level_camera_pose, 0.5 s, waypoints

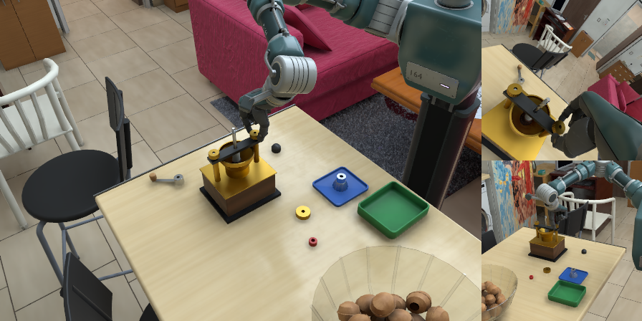R -9 626 781, 0 100 1, -63 -1 77, 12, tips 16 28 124, 15 67 126, 7 43 75, -10 40 66, -22 39 60. Camera 796, -5 67 74, 100 7 0
R498656445500600501437499577012t500500500i500500500m500500500r500500500l500500500

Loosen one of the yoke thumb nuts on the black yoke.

R497656446500600501400500497000t501515496i503484495m500500495r500500496l501500496
